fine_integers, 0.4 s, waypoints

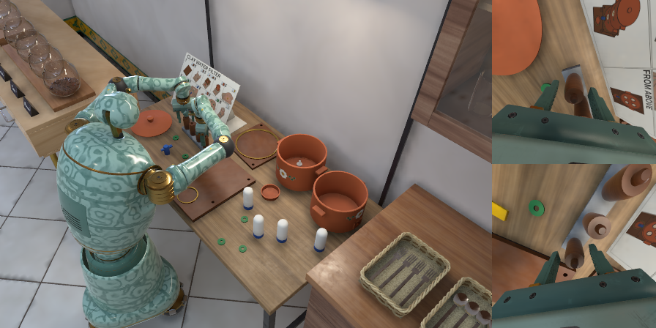R 603 -22 74, 0 0 -100, 87 49 0, 56. L 652 151 75, 0 0 -100, 70 -71 0, 56. Base. Camera -419 -1115 1429, 54 44 -72, 62 -78 -1
60340,-2150,7411,-15811,-27142,10,5563,65243,15132,7522,29049,11944,-19,5646,0,0,0

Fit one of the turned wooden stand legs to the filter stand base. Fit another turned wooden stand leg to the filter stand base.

60393,-2123,7353,-15810,-27141,10,2063,65296,15134,7445,29049,11949,-21,2146,-17,-6,5
